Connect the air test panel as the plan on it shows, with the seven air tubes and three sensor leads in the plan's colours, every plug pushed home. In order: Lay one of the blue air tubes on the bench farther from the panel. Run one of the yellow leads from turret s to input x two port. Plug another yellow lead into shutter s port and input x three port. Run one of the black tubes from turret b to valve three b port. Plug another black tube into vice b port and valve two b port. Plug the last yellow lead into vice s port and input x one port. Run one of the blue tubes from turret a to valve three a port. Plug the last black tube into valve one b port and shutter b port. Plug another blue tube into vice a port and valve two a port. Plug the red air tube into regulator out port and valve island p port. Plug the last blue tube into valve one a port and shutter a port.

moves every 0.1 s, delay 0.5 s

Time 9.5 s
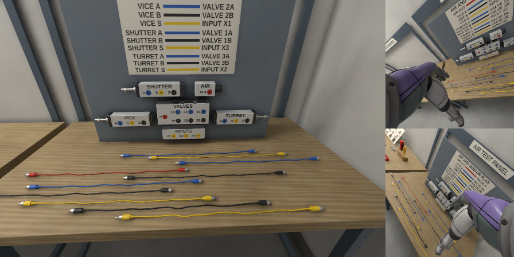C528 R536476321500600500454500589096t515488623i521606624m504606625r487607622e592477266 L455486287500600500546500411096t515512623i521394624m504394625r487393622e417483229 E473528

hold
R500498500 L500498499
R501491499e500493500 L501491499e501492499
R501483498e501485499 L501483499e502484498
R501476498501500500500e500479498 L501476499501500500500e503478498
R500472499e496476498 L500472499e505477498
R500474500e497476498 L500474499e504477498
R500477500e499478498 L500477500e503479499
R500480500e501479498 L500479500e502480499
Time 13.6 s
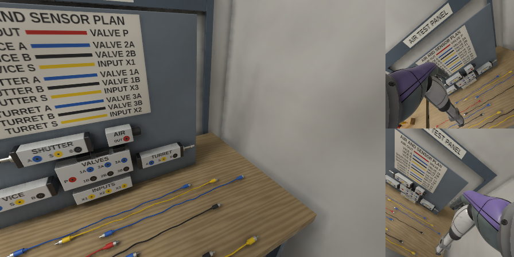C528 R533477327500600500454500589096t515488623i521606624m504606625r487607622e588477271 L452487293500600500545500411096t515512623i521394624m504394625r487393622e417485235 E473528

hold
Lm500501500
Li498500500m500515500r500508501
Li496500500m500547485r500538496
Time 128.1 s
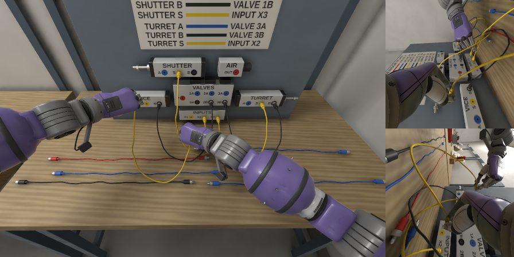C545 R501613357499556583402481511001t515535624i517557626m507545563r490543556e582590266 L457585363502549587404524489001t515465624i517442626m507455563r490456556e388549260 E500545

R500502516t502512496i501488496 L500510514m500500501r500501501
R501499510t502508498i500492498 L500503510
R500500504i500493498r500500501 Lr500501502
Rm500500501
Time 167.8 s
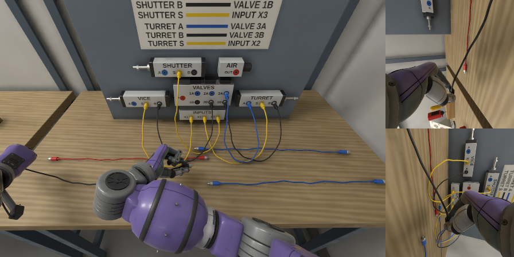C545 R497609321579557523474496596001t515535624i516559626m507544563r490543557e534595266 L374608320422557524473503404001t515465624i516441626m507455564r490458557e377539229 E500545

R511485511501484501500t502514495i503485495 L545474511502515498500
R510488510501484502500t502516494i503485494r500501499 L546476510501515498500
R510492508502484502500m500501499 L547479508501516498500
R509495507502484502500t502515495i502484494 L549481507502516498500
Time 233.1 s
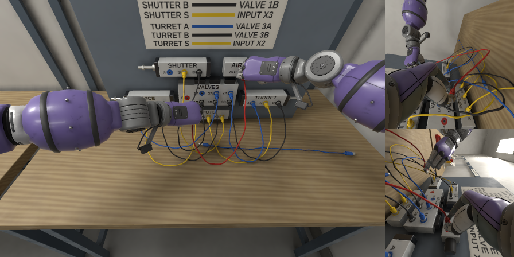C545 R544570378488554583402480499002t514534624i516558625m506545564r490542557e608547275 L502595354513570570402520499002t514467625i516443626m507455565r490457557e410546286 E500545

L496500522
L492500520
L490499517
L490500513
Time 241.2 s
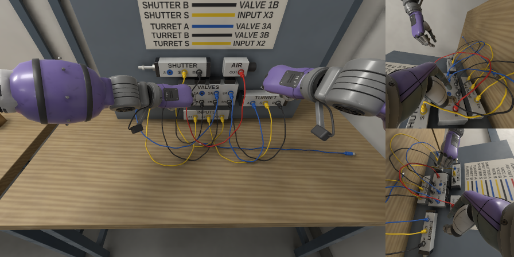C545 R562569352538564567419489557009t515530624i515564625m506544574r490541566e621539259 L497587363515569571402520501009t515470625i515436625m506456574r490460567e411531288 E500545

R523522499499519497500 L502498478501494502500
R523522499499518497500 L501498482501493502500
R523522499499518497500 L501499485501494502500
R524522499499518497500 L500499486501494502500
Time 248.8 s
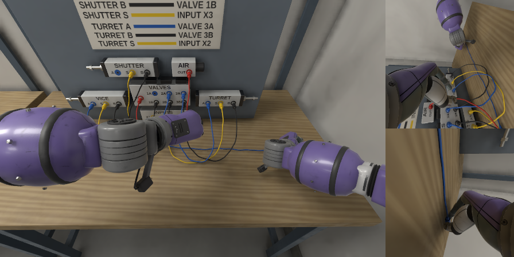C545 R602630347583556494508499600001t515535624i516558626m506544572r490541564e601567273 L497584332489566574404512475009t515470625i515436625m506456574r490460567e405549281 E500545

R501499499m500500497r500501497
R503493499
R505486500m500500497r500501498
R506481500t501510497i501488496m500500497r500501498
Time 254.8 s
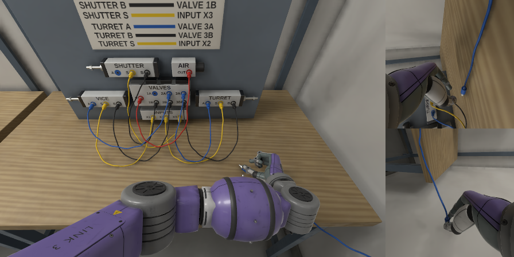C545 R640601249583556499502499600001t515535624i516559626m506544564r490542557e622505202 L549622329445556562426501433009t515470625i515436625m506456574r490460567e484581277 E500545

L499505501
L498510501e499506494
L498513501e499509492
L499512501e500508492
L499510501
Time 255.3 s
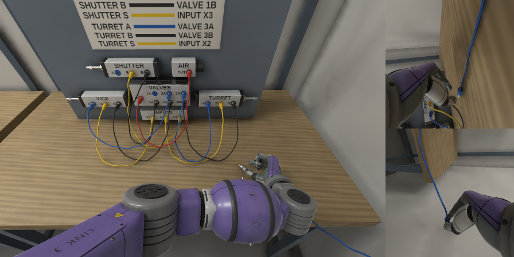C545 R640601249583556499502499600001t515535624i516559626m506544564r490542557e622505202 L549624329445556562426501433009t515470625i515436625m506456574r490460567e484582276 E500545

L500508500
hold
hold
Lt501496500i500503500
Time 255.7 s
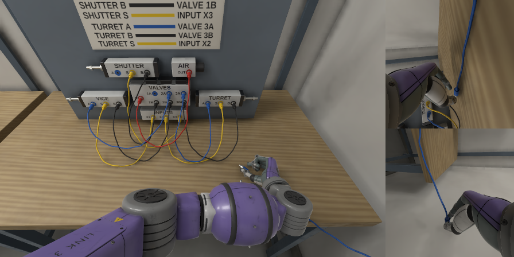C545 R640601249583556499502499600001t515535624i516559626m506544564r490542557e622505202 L549627330445556562426501433009t515470625i515436625m506456574r490460567e484584274 E500545

Lt501494500i500505500
Li501505500
Lt501494500i501507500
Lt501494500i501508500
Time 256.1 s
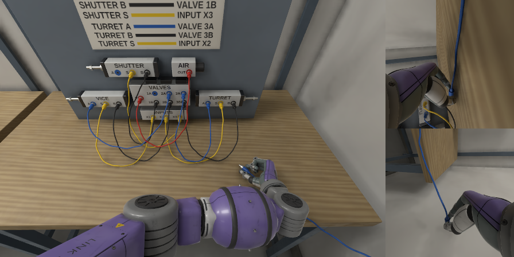C545 R640601249583556499502499600001t515535624i516559626m506544564r490542557e622505202 L548630330445556562426501433009t514470625i515436625m506456574r490460567e485585272 E500545

Li501509499
Lt501495498i501508497r500500499
Lt501490496i502513495m500500497r500500497
Lt502484494i503518493
Li503519493m500500497r500500497
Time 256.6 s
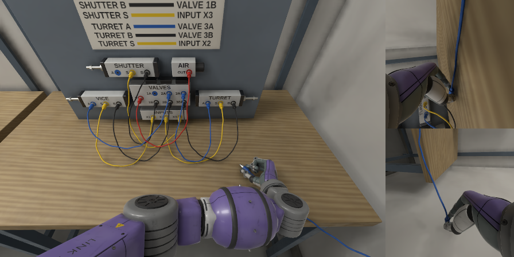C545 R640601249583556499502499600001t515535624i516559626m506544564r490542557e622505202 L549630330445556562426501433003t514465625i515438626m506456574r490460567e485585272 E500545

Lm500500497r500500497
Lm500500497
Lm500500497r500500497
Lm500500497r500499497
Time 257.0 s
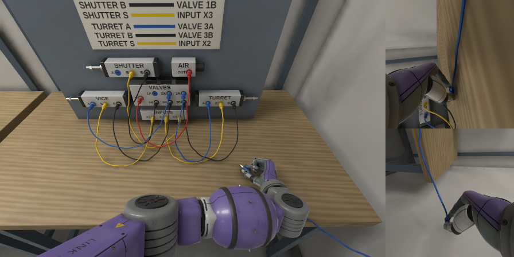C545 R640601249583556499502499600001t515535624i516559626m506544564r490542557e622505202 L549630330445556562425501433000t514463625i515440627m506456574r490460565e485585272 E500545

hold
R500500502 Lm500500497r500499497
R500499508 L499499499
R500499516500499500500 L499496499499501500500m500500497r500499498
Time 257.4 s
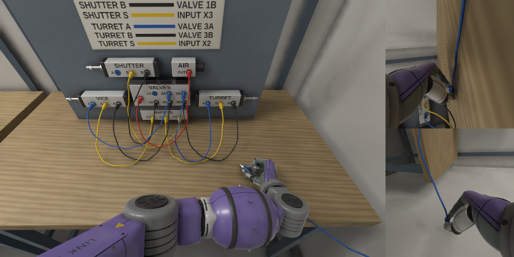C545 R640601249583556499502499600001t515535624i516559626m506544564r490542557e622505202 L549630330445556562425502433000t515463624i515440626m506456570r490460561e485585272 E500545

R500499524 L500491500t502487495i503516494m500500497
R500500530501498500500 L500488500500501500500t501491497i502511496r500499499
R500499536t502507498m500500501r500500501 L501485499t501493498i502509497m500500499r500499500
R499499541500498500500 L501483499500501500500t501491498m500500501r500500501
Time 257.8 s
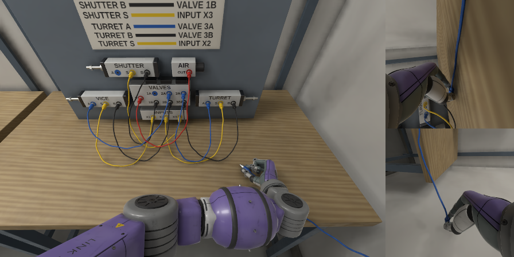C545 R640601249583556499502499600001t515535624i516559626m506544564r490542557e622505202 L549630330445556563425502433000t515463624i515440626m506456567r490459559e485585272 E500545

R499499548500498500500 L501481499500501500500
R499499552500498500500 L500480499500501500500
R499498555501498500500t501508498i501491497 L501479499501502500500
R499498556501497500500t501509497i501490496r500500499 L501478500
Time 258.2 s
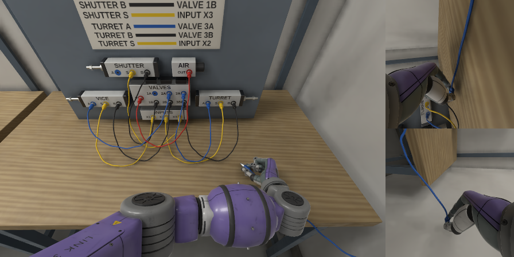C545 R640600259583556500500499600001t515535624i516559626m506544564r490542557e623508204 L549627330446556563425501434001t515464624i516441626m506455563r490458556e483585273 E500545

R499498554500497500500t501511497i501488496m500500499 L501479502500502499500
R499496554501496501500t502513496i502487496r500501498 L500479507500502499500e496490510
R499492554501494501500t501514495i502486495 L500479518501503499500e495487513
R498488552501492501500t502515495i503484494m500501499 L498480528502503499500e493481518
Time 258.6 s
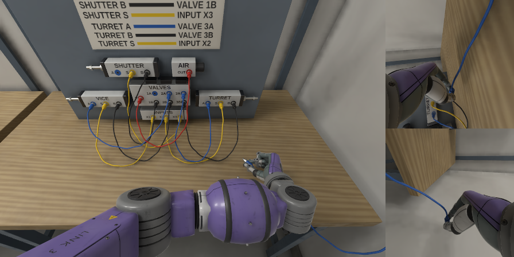C545 R639600278583556502498499600001t516535624i516559626m506544564r490542558e627515211 L549619329447556564423501436001t514464625i516441626m506455564r490457557e481583275 E500545

R488484546501489501500 L490479533503504499500e483478522
R476481538502487501500 L481477532504505499500e472482522
R462481524502487501500t501515495i502485494 L470478519504506498500e461491516
R453483512502487501500t501513496i502487495 L464478506504506498500e453496511
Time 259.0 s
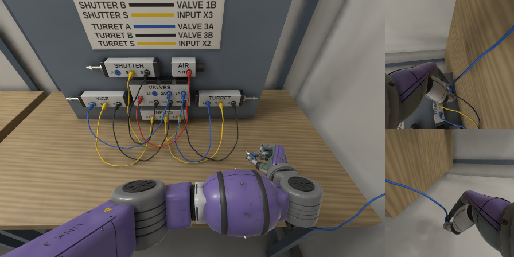C545 R639599302582557506494499600001t516535624i516558626m506544564r490543557e629527221 L549610330450556566422503438001t514464625i516441626m506455564r490458557e479581279 E500545

R449483505502488501500t500508497i500492497 L460477498504505498500t502490497e450496507
R447486502501488501500t500507498i500493498 L459480494504505499500t503489496i501511497e450497504
R448486501501489501500m500499501r500499501 L460481493504505499500t503487495i501513496m500500499r500500499e452497500
R448486501501489501500 L460480493504504499500t502486495i501515495e452499494
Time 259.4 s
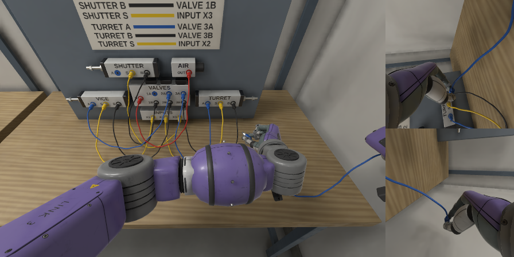C545 R634593322580558519479497598001t516535624i517558626m506545563r490543556e629533228 L545601343455554571418506443001t514464625i516441626m506455564r490458557e473573287 E500545

R447487501501489501500 L459480494504504498500t502485495i503516494r500499499e452497491
R446490502501489501500m500500501r500500501 L458482494504504498500t502484495i503518494e451494490
R446492503501488501500 L458485496504505498500t502484494e450491487
R446493503501488501500e491517529 L459487497503505498500e451489483
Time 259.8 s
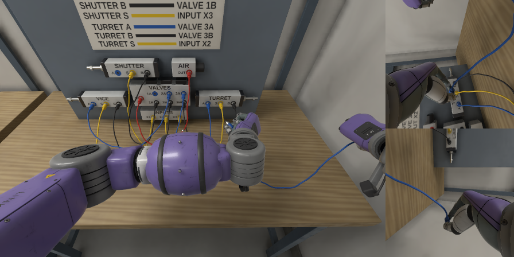C545 R612586326574558534462495592002t516535624i516558626m506545563r490543556e629535231 L530591344463551578414512451001t515463625i516440626m506455564r490458557e452571290 E500545

R446496504501489501500e488518533 L461489498503504498500e453487480
R446499504501489501500e484521535 L461492499503504498500t502486495i503516494e455486477
R447502505501489501500e481522534 L462493500503505498500t501490497i502511496m500499499
R446503505501489502500e478522534 L462494500502505499500t500492498i501509497m500499500
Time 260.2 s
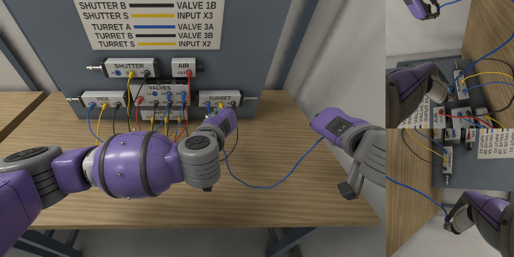C545 R590581327567559546448493585001t516535624i516558626m506544564r490542557e628540238 L513583341469547583411516458000t516463624i516441626m506455563r490457556e431570287 E500545

R447503505501489502500e476521533 L462495501501505499500m500500501r500501501
R447504505501489501500e473520532 L462495501501505498500
R446504505501488501500e471518531 L462495501500505498500
R445503506501488501500e469516529 L462494501500505499500
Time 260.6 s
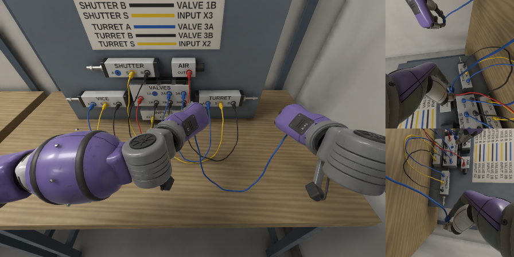C545 R566579329557559557435491575001t516535624i516558626m506545564r490543557e623548251 L496578340477544587409521465000t516463624i516441626m506455563r490457556e411564279 E500545

R447504506501489501500e468515527 L462495501500505499500
R446503506502489502500e466513525 L461494502501505499500
R447504505501489501500t500508497i501491497e467511522 L462496501500505499500m500500501r500500501
R446503506501488501500t500507498i501492498e466509521 L462494501500505498500i501508498
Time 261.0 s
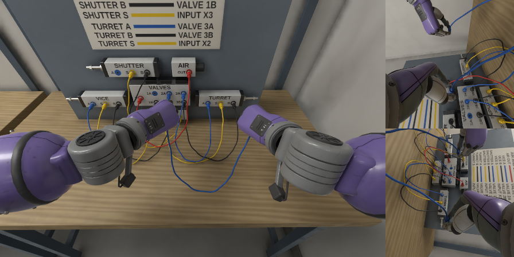C545 R543580331546559566424488563001t516535624i516558626m506545564r490543557e612557265 L480576340484542589407524473001t515464625i516441626m506455563r490457557e394557266 E500545

R447503508501488501500t500508497i501491497e467506519 L463495504500505498500
R449504511501488502500e469504517 L466495507499505499500
R451504516501488502500t501510497i502490496m500500499r500500499e470501515 L469494511498505500500
R455506520501489501500t501512496i502488496e472500513 L473495514498505501500
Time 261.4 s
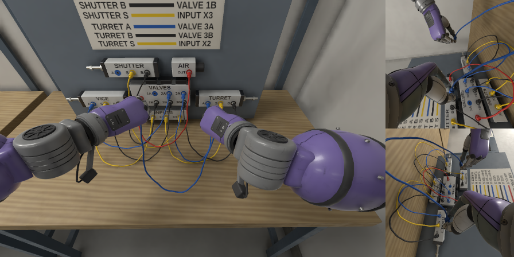C545 R520582334534558574415486550001t516535624i516558626m506545564r490543557e599563277 L465573340492542591405525480001t515464625i516441626m506455564r490458557e384548252 E500545

R462505523501490501500t501514496i502487496e476497511 L478495517497504501500
R468505526501490502500t501515495i502486495m500500499e480496510 L483496519496504501500
R471505530501490502500t502516495i503485494e481494509 L486495522496504502500t501491497i501510497
R472507535501489502500t502515495i503484494r500501499e479492510 L487497525495504503500e506491521
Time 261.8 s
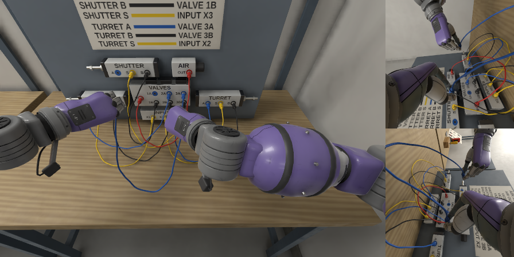C545 R497583338520558579408484535001t515535624i516558626m506545565r490543557e584566286 L449571342499542591405527487001t515464625i515440626m506455564r490458558e379541240 E500545

R475509539501489502500e480489510 L488496526495504503500e507493522
R484511540501490501500 L492499523495504502500e508494522
R493509534501491501500 L496497518497503502500
R500505520 L499499510
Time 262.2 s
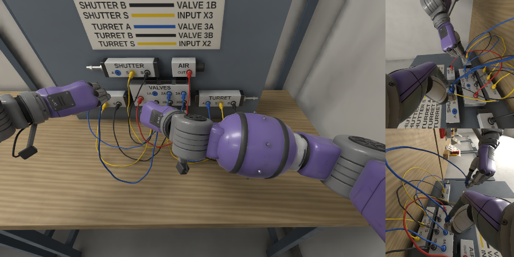C545 R479585347507557582404483521001t515535624i516558626m506545563r490543556e573565291 L440569349505546589404526492001t515464625i515440626m506455564r490458558e379534242 E500545

hold
R502500501t502512497i501488496
Rt501507498i500493498
Rr500499501
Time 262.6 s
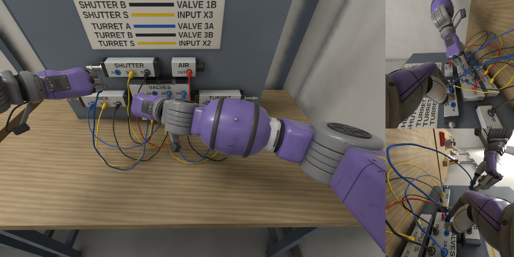C545 R469588361496556583402481507001t515535624i517558626m506545563r490543556e564561295 L435568357508551585403522496001t515464625i515440626m506455564r490458558e382531251 E500545

R500501503m500500501 L500500501
R500502513500498500500 L500499503499501500500
R500503521r500500501 L500500504498502501500
R501502522m500500501 L500500504
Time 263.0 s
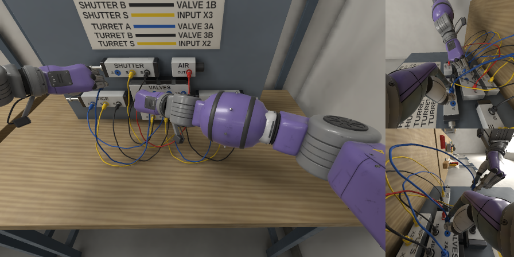C545 R467590368490555583402480501001t515535624i516558626m506545563r490544556e562559296 L435568361509553584402521498001t515464625i515440626m506455564r490458558e383530254 E500545

R500501515500499500500
R500499508
hold
hold
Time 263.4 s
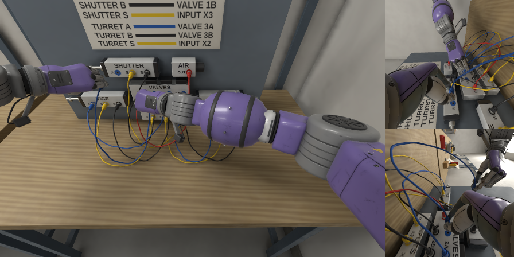C545 R467591370489555583402480500001t515535624i516559626m506545564r490543556e561558297 L435567362509554584402521498001t515464625i515440626m506455564r490458558e383530254 E500545

hold
hold
hold
hold
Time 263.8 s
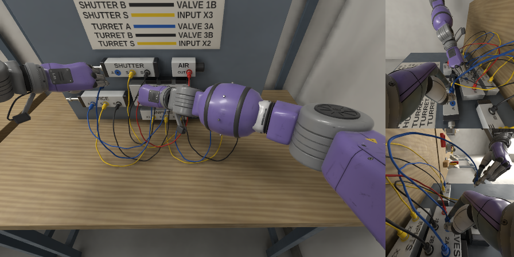C545 R468591377488555583402480499001t515535624i516559626m506545564r490543557e558554298 L435568362510555583402520499001t515464625i515440626m506455564r490458558e384529256 E500545

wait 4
R500501502500499500500
R501501504501498500500
R501501505
R500500504
R499500504
R500500503
R500500503
